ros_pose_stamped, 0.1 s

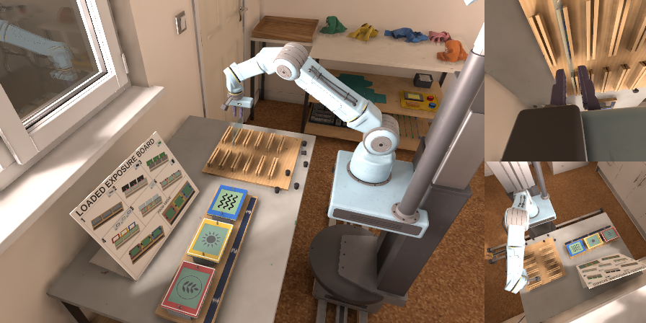R 658 -160 883, 0 0 -100, -100 -2 0, 18. Base. Camera 238 1016 1665, 24 -72 -65, -95 -31 -1
pose: {position: {x: 0.6577, y: -0.1604, z: 0.8829}, orientation: {x: -0.713, y: 0.701, z: -0.002, w: 0.000}}
gripper: {position: 0.0180}
base: {forward: 0.0000, left: 0.0000, turn_left: 0.000}

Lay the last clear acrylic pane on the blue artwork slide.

pose: {position: {x: 0.6577, y: -0.1604, z: 0.8809}, orientation: {x: -0.713, y: 0.701, z: -0.002, w: 0.000}}
base: {forward: 0.0000, left: 0.0002, turn_left: 0.000}
